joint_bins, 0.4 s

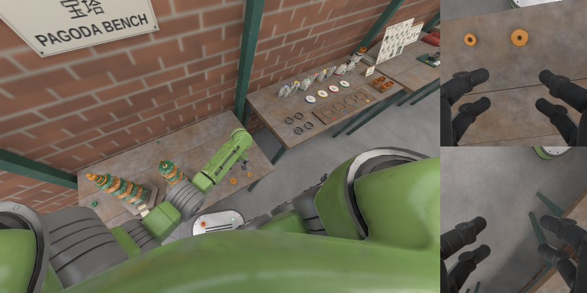R joints 74 -45 87 70 121 147 -8, 167 -503 318, 0 0 -100, 58 81 0, 57, tips 18 -37 146, 18 36 147, -18 36 146, -18 -36 147. L joints -47 -1 55 37 37 -112 3, 393 -139 191, -1 0 -100, -16 99 0, 53, tips 18 35 147, 18 -34 147, -18 -35 146, -18 34 146. Torso joints 820. Base. Camera 96 -11 950, 48 -7 -87, -15 -99 0

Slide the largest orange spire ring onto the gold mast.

128 128 128 128 128 128 128 116 128 128 128 128 128 128 128 128 128 128 128 128 122 135 86 122 102 184 108 109 128 128 128 128 128 128 128 128 128 128 128 128 128 128 128 128
